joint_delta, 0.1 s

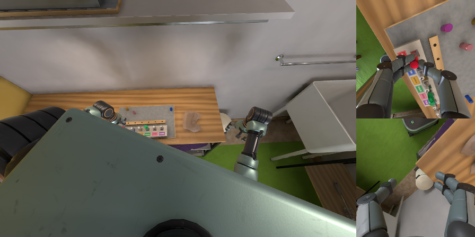R joints 7 -5 95 -5 -102 -72, 453 -206 163, 0 0 -100, 32 95 0, 80, tips 0 -49 146, 12 48 146, -12 48 146. L joints -36 55 101 50 -61 -168, 252 475 102, 0 0 -100, 100 3 0, 7, tips 0 13 145, 12 -10 146, -12 -13 146. Torso joints 923. Base. Head 22 64. Camera 108 24 865, 40 16 -90, 37 -93 0

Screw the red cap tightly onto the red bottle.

R500500500500500500501t500500500i500500500m500500500 L500500500499501501493t500501500i500499500m500499500 B500500500 E500500
